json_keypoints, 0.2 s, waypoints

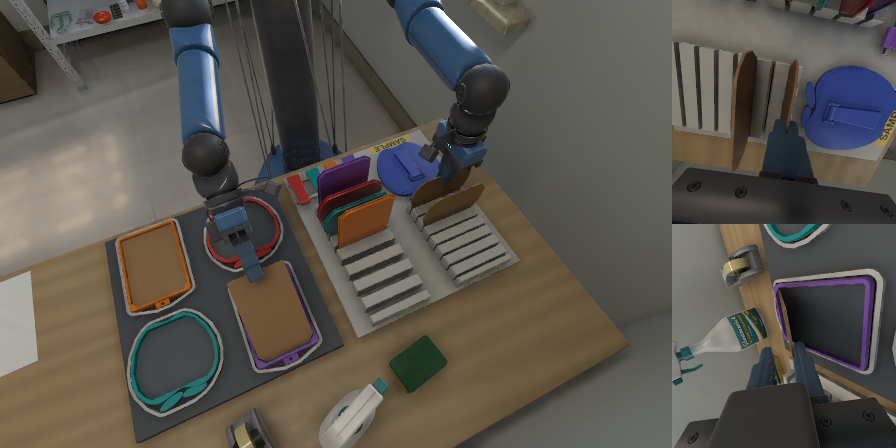R 623 -218 125, 78 11 -61, -61 -8 -79, 24. L 527 208 129, 0 0 -100, -99 -14 0, 1. Base. Camera 901 -142 741, -47 14 -87, 29 96 0
{"right": {"points": [529.6, -231.5, 198.8, 636.7, -216.0, 142.4, 609.9, -219.7, 107.7]}, "left": {"points": [527.3, 207.7, 249.5, 516.7, 206.7, 129.5, 537.7, 209.6, 129.5]}, "base": [0.0, 0.0, 0.000]}

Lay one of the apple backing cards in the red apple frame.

{"right": {"points": [529.3, -231.3, 198.8, 638.2, -215.6, 144.8, 607.7, -219.8, 105.3]}, "left": {"points": [527.1, 207.9, 249.0, 517.2, 206.8, 129.0, 537.0, 209.6, 129.0]}, "base": [0.0, -0.1, 0.000]}
